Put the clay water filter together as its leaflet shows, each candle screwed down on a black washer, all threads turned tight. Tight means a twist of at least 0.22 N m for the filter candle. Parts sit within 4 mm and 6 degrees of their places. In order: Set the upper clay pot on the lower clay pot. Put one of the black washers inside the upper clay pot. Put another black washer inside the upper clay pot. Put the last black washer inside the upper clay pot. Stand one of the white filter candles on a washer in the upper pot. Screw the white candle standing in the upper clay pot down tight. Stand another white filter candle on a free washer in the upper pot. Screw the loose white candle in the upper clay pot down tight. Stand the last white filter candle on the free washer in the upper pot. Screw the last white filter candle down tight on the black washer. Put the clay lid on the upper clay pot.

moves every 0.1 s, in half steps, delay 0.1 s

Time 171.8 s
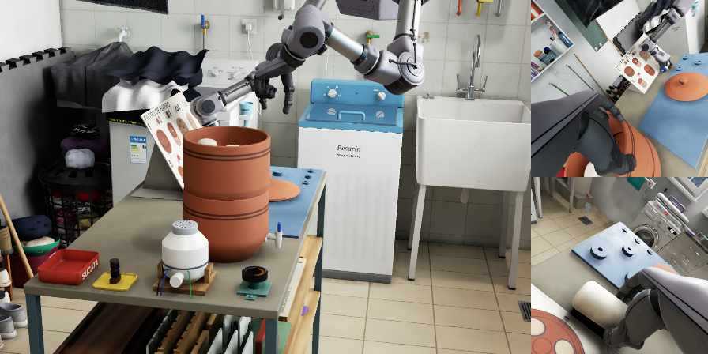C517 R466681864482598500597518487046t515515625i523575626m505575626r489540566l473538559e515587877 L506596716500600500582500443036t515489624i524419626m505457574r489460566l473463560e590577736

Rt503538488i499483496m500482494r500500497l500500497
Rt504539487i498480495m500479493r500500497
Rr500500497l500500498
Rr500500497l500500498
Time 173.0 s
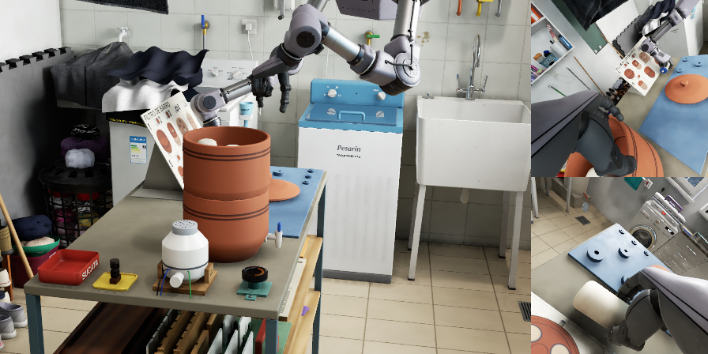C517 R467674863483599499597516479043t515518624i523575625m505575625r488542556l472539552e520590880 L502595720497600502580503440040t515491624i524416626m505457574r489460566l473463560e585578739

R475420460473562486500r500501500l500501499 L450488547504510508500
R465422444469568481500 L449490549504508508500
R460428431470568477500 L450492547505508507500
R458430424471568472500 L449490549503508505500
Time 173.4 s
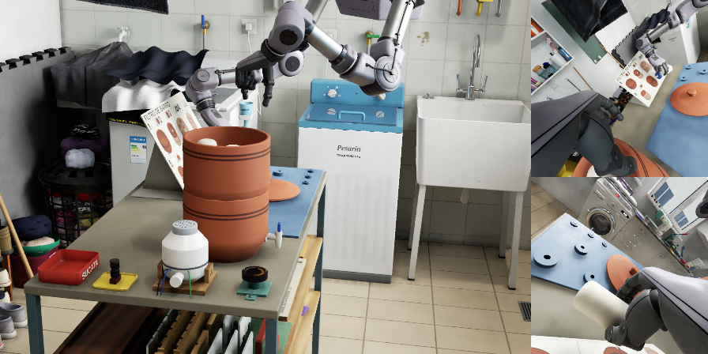C517 R461658851492598484577496436043t515518624i523575625m505575625r488543556l472540551e518591889 L491593731492600506575510435040t515492624i524416626m505457574r489460566l473463560e573580747

R457434418471568469500 L449492549502508507500
R457438415472566465500 L448492550504508508500
R458442414472562461500 L450496547502508507500
R461444411472562458500 L447494548502510507500
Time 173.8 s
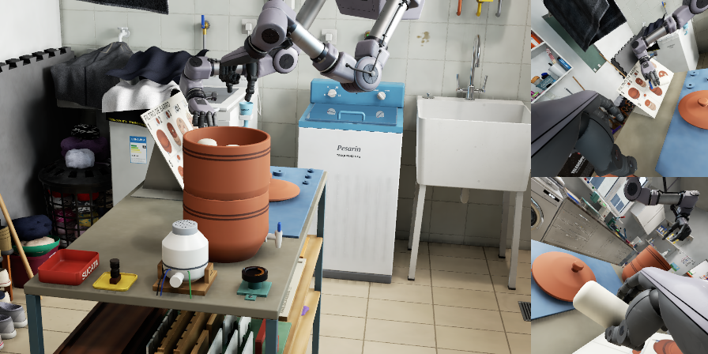C517 R453645833505594466534467412043t515517624i523575625m505575625r488543556l472540551e514588890 L479591741488599508570515431040t515492624i524416626m505457574r489460566l473463560e562581757

R462446409473560453500 L448496550504510508500
R464450406472558448500 L447496548504508508500
R466452404474554446500 L447498548504508508500
R468454404474552442500 L447498548504510508500
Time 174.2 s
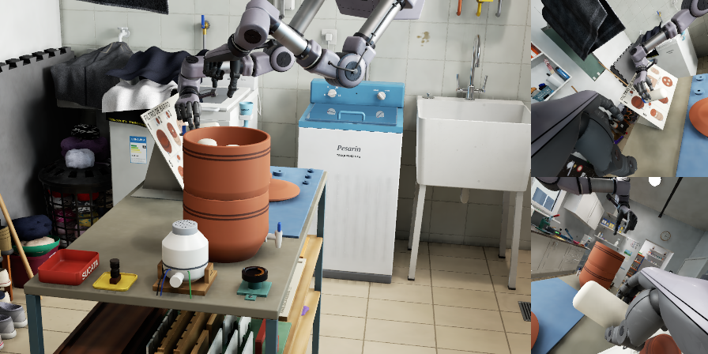C517 R446634812519581445482448417043t515517624i523575625m505575625r488543556l472540551e512587884 L468590752483598512565520426040t515492624i524416626m505457574r489460566l473463560e552578765

R473456402474548439500 L447500548503510510500
R474460403474544436500 L446502549503510510500
R477464406476540433500 L450502547503510510500
R482468410476536430500 L453504544503510510500
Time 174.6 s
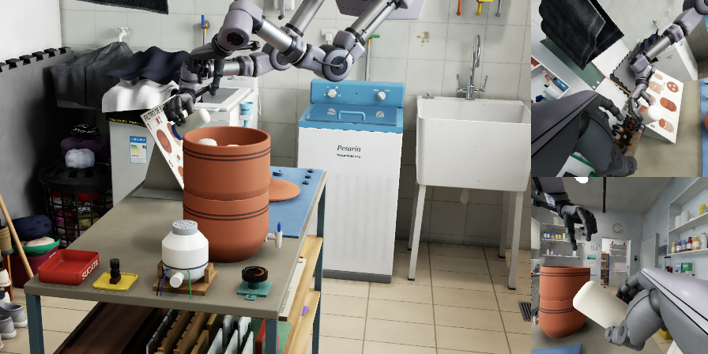C517 R442625792531558424435455439043t515517624i523575625m505575625r488543556l472540551e511584874 L457591763478596516557526422040t515492624i524416626m505457574r489460566l473463560e545574772

R488476422478528434500 L458504538504510511500
R492486443480522441500 L464506533504510511500
R496492463486514456500t506538487 L473504522501508508500
L486504512
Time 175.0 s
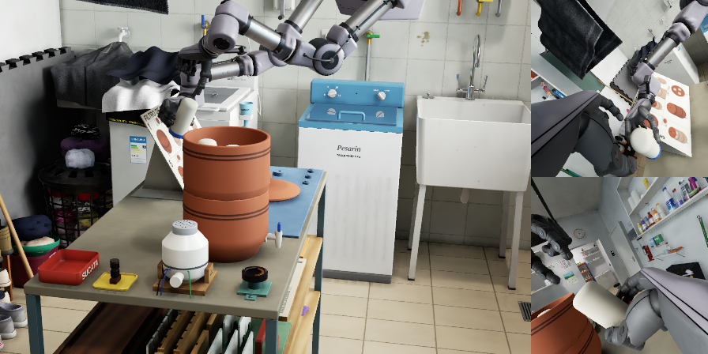C517 R440620778537531413412481456043t515517624i523575625m505575625r488543556l472540551e509580866 L448592770473594520549531419040t515492624i524416626m505457574r489460566l473463560e540571775

R498498496
R497500500500502500500 L501500498502500501500
hold
L501500498500500500500
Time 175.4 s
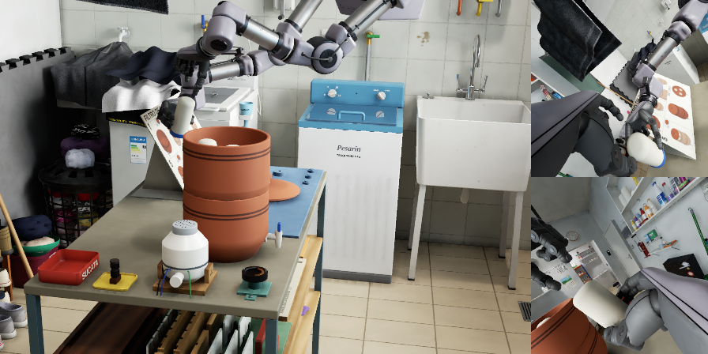C517 R440620778537530412411483457043t516517624i523575625m505575625r488543556l472540551e509580866 L448592770472594520549532419040t515492624i524416626m505457574r489460566l473463560e540571775

hold
L499504502
L493522502501502498500
L488544506504502498500
L485548506
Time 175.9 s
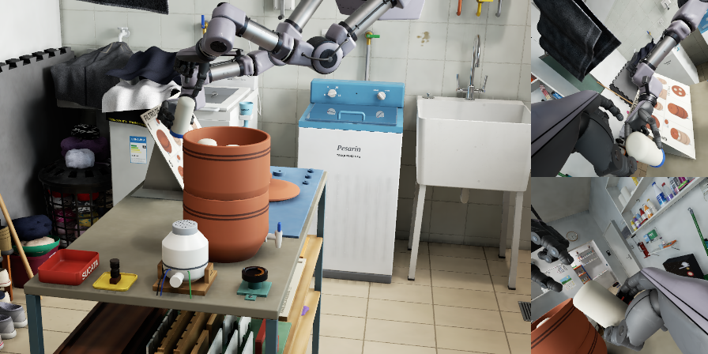C517 R440620778537530412411483457043t516517624i523575625m505575625r488543556l472540551e509580866 L448594770473594521548532419040t515492624i524416626m505457574r489460566l473463560e540570775

L488546509501500498500t500499500i500502500
L489536507t500496500i499505500
Rt503538487m500480494 L493526505t500492500i499509500
L496512502t500490500i499510500
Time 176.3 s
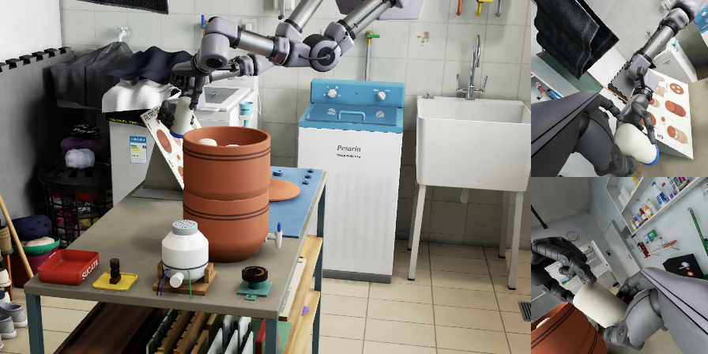C517 R440620778537530412411483457043t516517624i523575625m505575625r488543556l472540551e509580866 L445603772474594522548533419038t515490624i524418626m505457574r489460566l473463560e538569775

L499504502t500491500i499511500
Lt500501500i500501500
Lt501490498i499513497m500500499r500500499l500500499
Lt502474494i498526492m500500497r500500497l500500497
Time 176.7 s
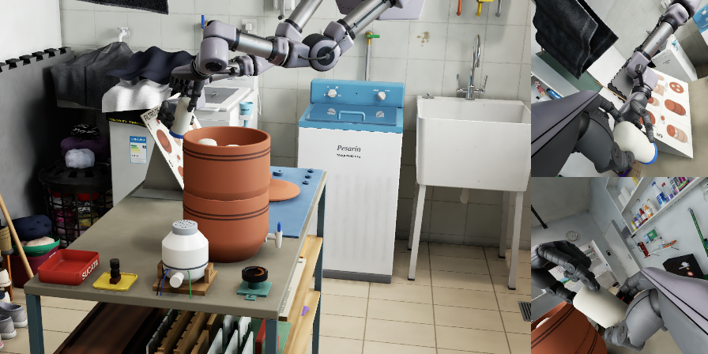C517 R440620778537530412411483457043t515517624i523575625m505575626r488543556l472540551e509580866 L444605772474594522549533419029t515485625i523425626m505457574r489460566l473463560e538569775

Lt503463489i497535486
Li497535486m500500497r500500497l500500497
Lt505462488i497538485m500500497r500500497
Lm500500497l500500498
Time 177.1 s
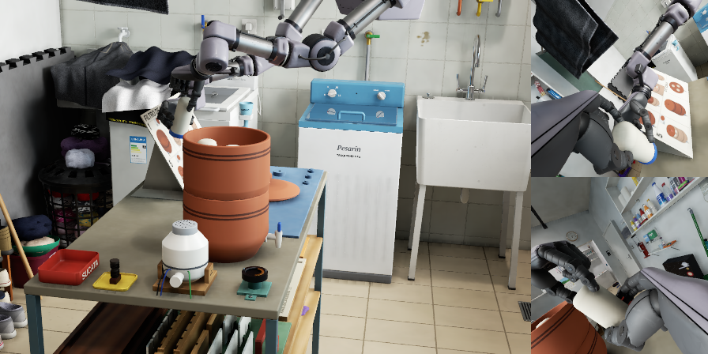C517 R440620778537530412411483457043t515517624i523575625m505575626r488543556l472540551e509580866 L444605772474594522549533419026t513482624i523427625m505457570r489460562l473463556e538569775

Lm500500497r500500497l500500498
Rt503530492i499485497m500484495
Rt501510499i500495500m500495499 Lm500500497r500499497l500499498
R500498503t500499500i500501500m500500501
Rm500501500
R499498504i500501500 Lt507463488m500499498r500499499l500499499
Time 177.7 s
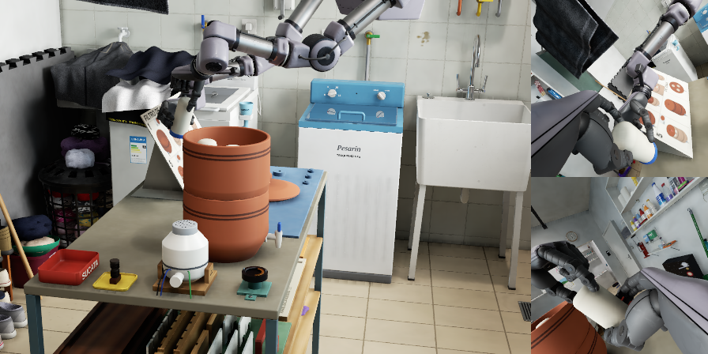C517 R440620778536530412411483457047t515515625i523577625m505576626r488543556l472540551e510580866 L445605772474594522549533419026t513482624i523427625m505457565r488459557l473462553e538569775

Rt500500499m500501500
R497498508t500498500i500502500m500503500
R487490530t500493500i501506500m500506500r500499503l500499502 Lm500499499r500498499l500499499
R477482556502500501500t500492500i501509500m500508499r500498506l500499504
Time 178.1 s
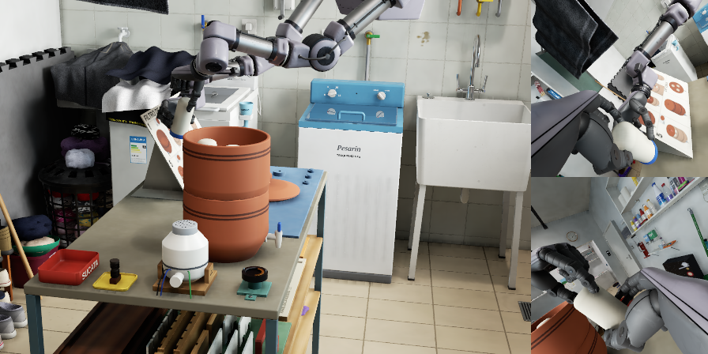C517 R439619779537530412411483457050t515514624i523579625m505579626r488543556l472540551e510581868 L445605772474594522549533419026t513483624i523427625m505456563r488458556l473461552e538569775

R471476576506498505500t500493500i501510500m500508499r500498507l500499504 L499498502
R472472585514496508500i500505500m500504500r500499505l500499505 L501494498500496500500
R476470593522496514500t500499500i500501500m500502500r500499504l500499504 L514470483504476498500
R482468600529496518500i500499500l500499503 L530446465508454496500
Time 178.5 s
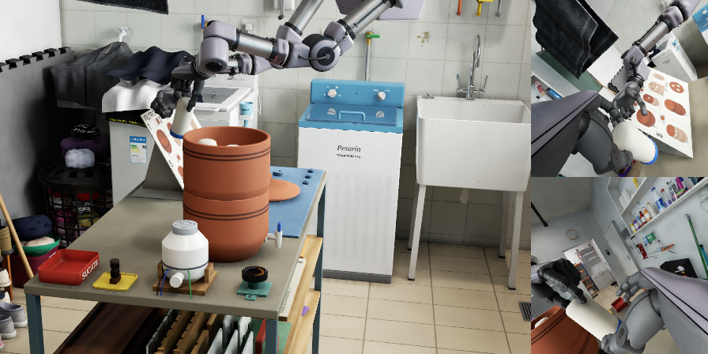C517 R434615793537536414412482455067t515506624i524588626m505587625r489540563l473539556e510584876 L444605772473594522549533419027t513483624i523427626m505455562r488457555l472460551e538569775

R490468604534494522500l500499502 L546438447511438496500
R494468605538492522500 L552438437511432493500
R498468606540492524500 L554444428512430491500t508462487
R500468604540492524500 L552452424511430489500
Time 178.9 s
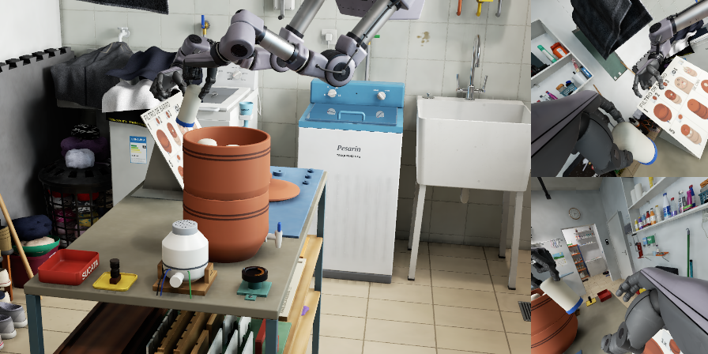C517 R431609816532561428417481447067t515506624i524588626m505588625r489540566l473537559e512588889 L453593762469594516579535449027t513483624i523427626m505455562r488457555l472460551e551581778

R503468604543492523500 L555458421510428487500
R503466604543492523500 L554460418510426485500
R503466604543494523500 L553468417506428482500
R503466604546494523500 L551470413505428481500
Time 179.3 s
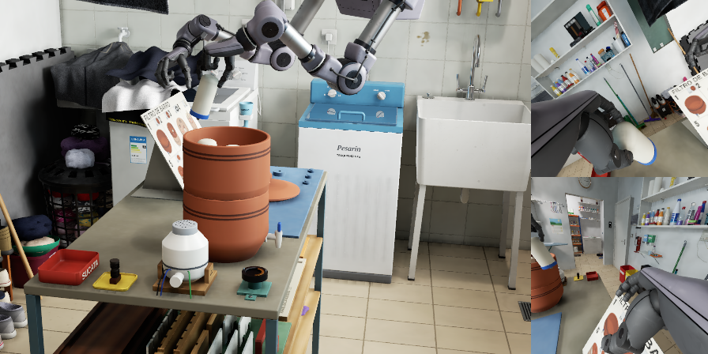C517 R431602842521587454424485437067t515506624i524588626m505588625r489540566l473537559e513587906 L466583743472596507596527505027t514482624i523427626m505455562r488457555l472460551e558586778

R503466604547494521500 L552474411506426479500
R502466598545494520500 L551480413506428479500
R502470585542496521500 L545486416504430478500
R501476567538496517500 L543488419504432475500
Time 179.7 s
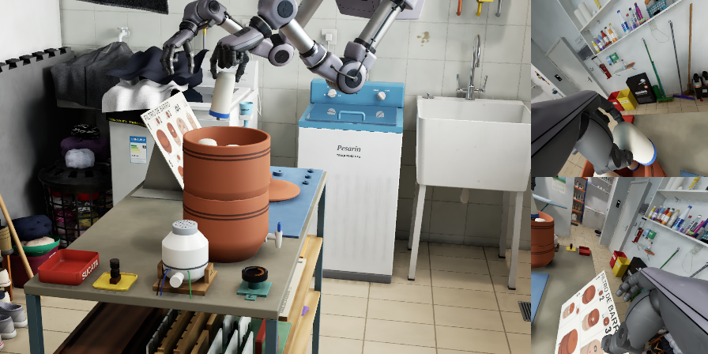C517 R431595865506599486427495431067t515506624i524588626m505588625r489540566l473537559e512584917 L478578724484599501583513555027t514482624i523427626m505455562r488457555l472460551e556583773

R499486540523498510500 L537492427503438477500
R497494513 L527496443502450481500
R499500502503498500500 L515500468500472487500
L504498488
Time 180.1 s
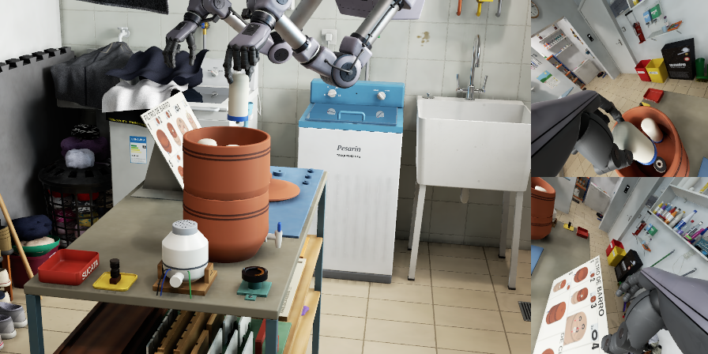C517 R431592873500600500428500430067t515506624i524588626m505588625r489540566l473537559e512584918 L486577711498600500555501584027t514482624i523427626m505455562r488457555l472460551e551579768

hold
Lt509462488i497538484
L498504499500496500500
L500530500500476500500
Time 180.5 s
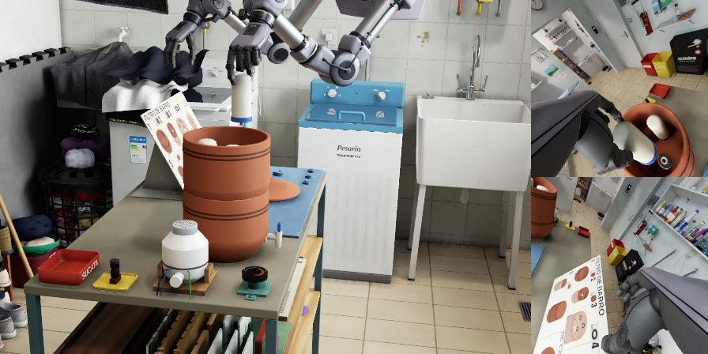C517 R431592873500600500429500430067t515506624i524588626m505588625r489540566l473537559e512584918 L486577710500600500553501585027t515483624i523427626m505455562r488457555l472460551e551578768

L500556503500450500500
L501564506500426500500
R500500500 L500558503500410500500t505462487
L499556502499402502500
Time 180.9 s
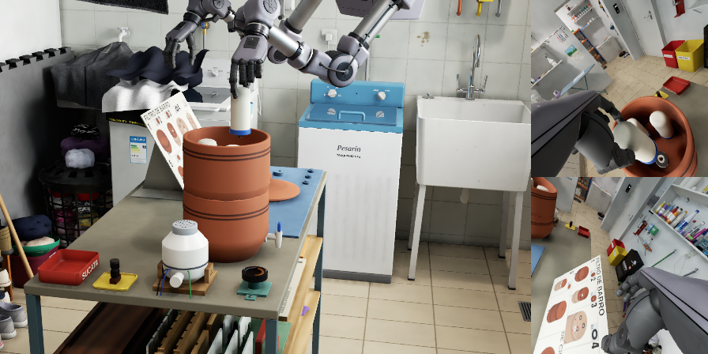C517 R431592873500600501429500430067t515506624i524588626m505588625r489540566l473537559e512584918 L486587710500600500523500597027t517483624i523427626m505455562r488457555l472460551e550580774

L500558503499406502500
L500564503499422502500
L500566503499444502500
L502562501502470501500
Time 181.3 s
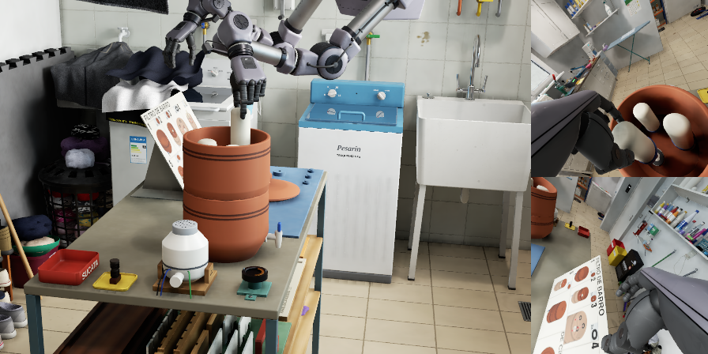C517 R431592873500600500429500430067t515506624i524588626m505588625r489540566l473537559e512584918 L486602711499600499454500589027t515483624i523427626m505455562r488457555l472460551e542573775

L500556500502490501500
L500544500
L500532500
L500522500
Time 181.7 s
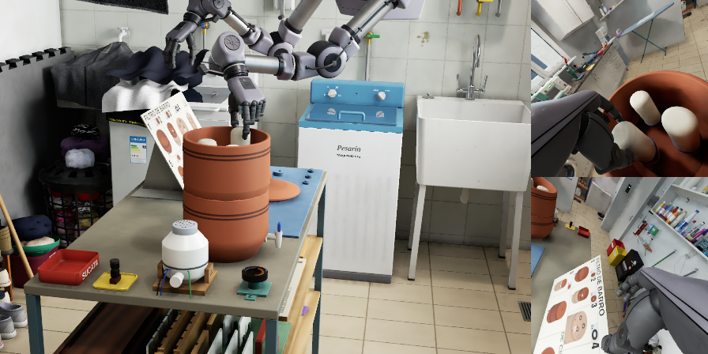C517 R431592873500600500429500430067t515506624i524588626m505588625r489540566l473537559e512584918 L486613711498600499446500584027t515483624i523427626m505455562r488457555l472460551e543574775

L500518500
L500510500
hold
hold
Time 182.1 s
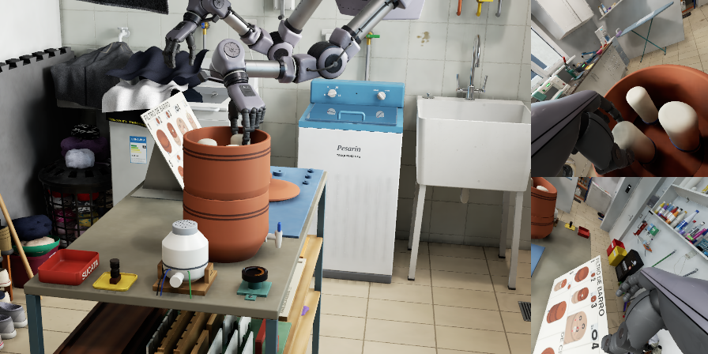C517 R431592873500600500429500430067t515506624i524588626m505588625r489540566l473537559e512584918 L486616711498600499446500584027t516483624i523427626m505455562r488457555l472460551e543574775

L500502500500522500500
L500502497500548500500
L500504497500574500500
L500504497500596500500
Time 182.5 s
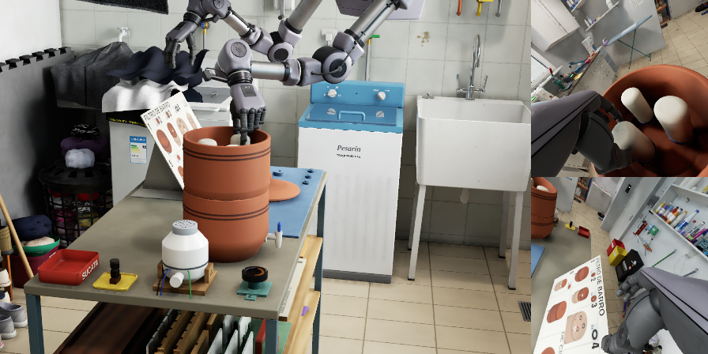C517 R431593873500600500429500430067t515506624i524588626m505588625r489540566l473537559e512584918 L486616711498600500466499594027t515483624i523427626m505455562r488457555l472460551e547577776

L500504497500606500500
L498504496500606500500
L497502498500606500500
L497502498500606500500
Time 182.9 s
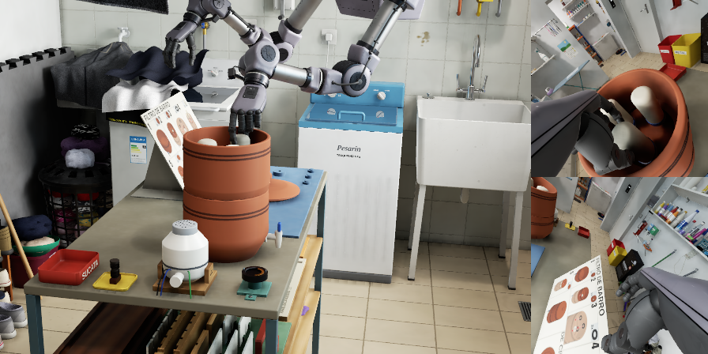C517 R431592873500600500429500430067t515506624i524588626m505588625r489540566l473537559e512584918 L486616710499600502541499591027t515483624i523427625m505455562r488457555l472460551e561587776

L496504499502606501500t505462488
L496502499502608501500
L496502499502610501500
L494502501502606501500
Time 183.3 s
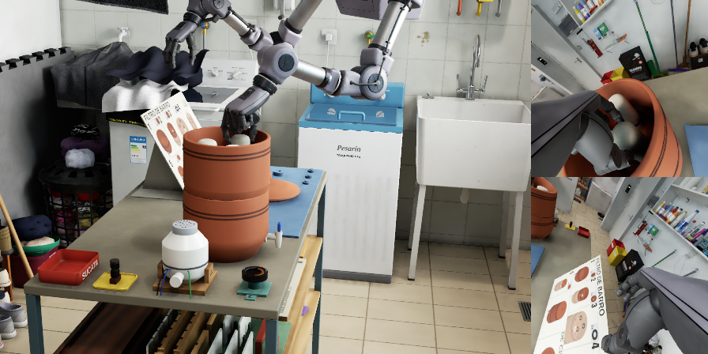C517 R431593873500600500429500430067t515506624i524588626m505588625r489540566l473537559e512584918 L485616710501600502596498527027t514483624i523428625m505455562r488457555l472460551e571586759

L496502502502606501500
L496502502502608501500
L496502502502608501500
L496500502502604501500
